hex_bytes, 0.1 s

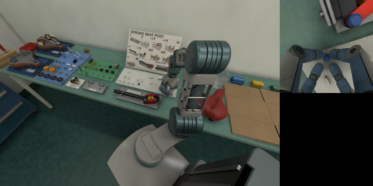R 198 646 514, 0 100 0, -12 0 99, 25, tips 0 -22 157, 22 0 157, 0 22 157, -22 0 158. Camera 1461, 0 79 61, 100 0 0

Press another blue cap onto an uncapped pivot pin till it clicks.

80C7FB80A800800800D90800800800800800800800800800800800800
